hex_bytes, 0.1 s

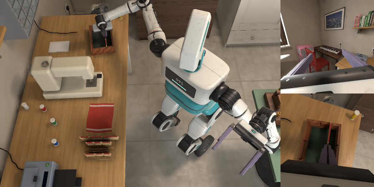R -326 1447 1365, -6 92 39, 99 0 16, 4. L 302 1066 317, -71 7 -70, -70 -13 70, 128. Base. Camera 1463, -4 86 51, 100 5 0

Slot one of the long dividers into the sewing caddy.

7EF801825800800800FF3800800800800800800000800800800
